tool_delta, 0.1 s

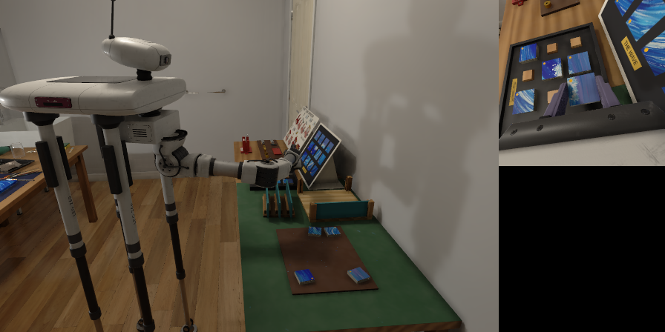R 197 659 1542, -2 67 74, 100 0 3, 49. Base. Camera 725, -1 38 93, 100 2 0

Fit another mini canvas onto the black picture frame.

R495498508499500501490 B500500500
